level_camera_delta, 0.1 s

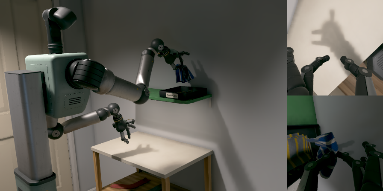R 218 154 1818, 61 55 57, 38 -83 40, 0, tips 0 -9 144, 23 78 145, 0 8 145, -23 78 145. L -138 604 1819, 30 92 27, -24 34 -91, 28, tips 0 23 145, 23 -102 129, 0 -22 146, -23 -103 129. Base. Camera 701, -1 18 98, 100 6 0

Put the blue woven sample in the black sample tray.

R513514514500500499500t500519491i500501500m500473484r500500500 L500500500500500500501t500500499i500500500m500499500r500501500 B500500500
